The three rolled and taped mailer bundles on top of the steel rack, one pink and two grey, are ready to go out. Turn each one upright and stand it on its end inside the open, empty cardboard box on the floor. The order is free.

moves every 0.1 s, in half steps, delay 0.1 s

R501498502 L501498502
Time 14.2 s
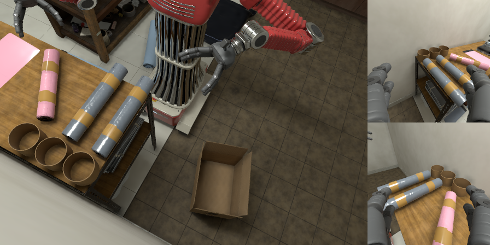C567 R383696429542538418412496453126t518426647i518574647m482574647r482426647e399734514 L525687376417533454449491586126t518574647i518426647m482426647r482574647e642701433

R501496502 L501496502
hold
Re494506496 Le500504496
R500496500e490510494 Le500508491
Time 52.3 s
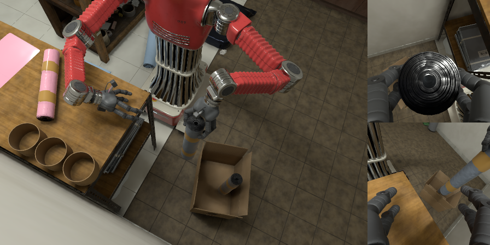C567 R464748376575564513545463419112t518436647i518564646m482564647r482436647e406727447 L531736346471591470428500569057t519536646i518463646m482465646r482535646e618712394

R432480539472482521500e448474538 L530514480500480500500t499466488i501550478m501549478r501452479
R428478539475482522500 L528512481498480501500i501550478m501549478r501452479
R426478540475482522500 L529514483498480501500i501550479m501549479r501452479
R423478539475482522500 L531514482498480501500i501550479m501549479r501452479
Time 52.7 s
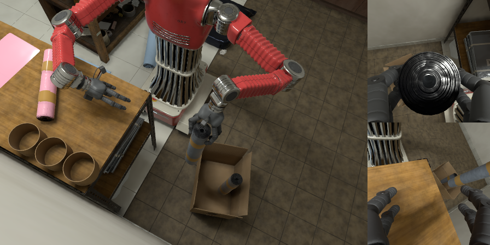C567 R449745384563577508561457433112t518436647i518564646m482564647r482436647e395722456 L537741341476591466418500558057t519536646i518463646m482464646r482535646e621713396

R418478542475482522500 L530514480500480500500i501550478m501549478r501452479
R418478542475482522500e457478551 L530514480500480500500i501550478m501549478r501452479
R415478541476482524500e457476556 L532516479498478501500i501550478m501549478r501452479
R414476542476482524500e459478557 L535516480497478499500i501550478m501549478r501452479
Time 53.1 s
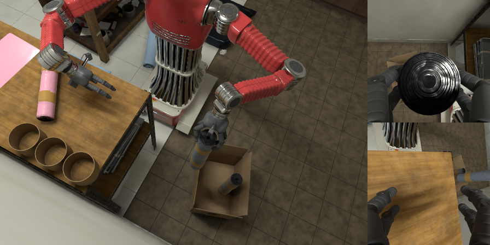C567 R430742392549587499576457451112t518436647i518564646m482564647r482436647e385718466 L544746336481591463410500544057t519536646i518463646m482464646r482535646e623714398

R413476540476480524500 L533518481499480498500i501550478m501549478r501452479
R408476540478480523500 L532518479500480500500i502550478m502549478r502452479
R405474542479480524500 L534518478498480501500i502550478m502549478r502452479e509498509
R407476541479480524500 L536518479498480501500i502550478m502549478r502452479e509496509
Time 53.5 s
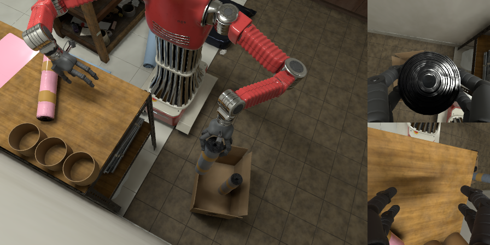C567 R411738400534593490588464469112t518436647i518564646m482564647r482436647e377714479 L551752331487591460405500530057t519536646i518463646m482464646r482535646e625715399

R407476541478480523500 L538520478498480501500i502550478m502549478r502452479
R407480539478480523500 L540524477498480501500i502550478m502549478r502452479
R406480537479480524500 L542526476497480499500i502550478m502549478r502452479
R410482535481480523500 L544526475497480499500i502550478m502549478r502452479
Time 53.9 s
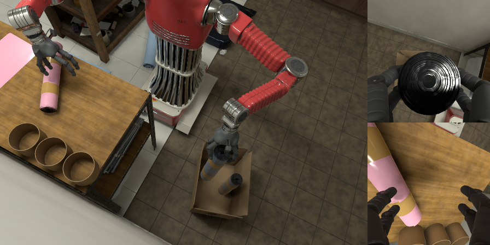C567 R390733407520595478597477489112t518436647i518564646m482564647r482436647e371712493 L559759325493590458401500516057t519536646i518463646m482464646r482535646e627715401

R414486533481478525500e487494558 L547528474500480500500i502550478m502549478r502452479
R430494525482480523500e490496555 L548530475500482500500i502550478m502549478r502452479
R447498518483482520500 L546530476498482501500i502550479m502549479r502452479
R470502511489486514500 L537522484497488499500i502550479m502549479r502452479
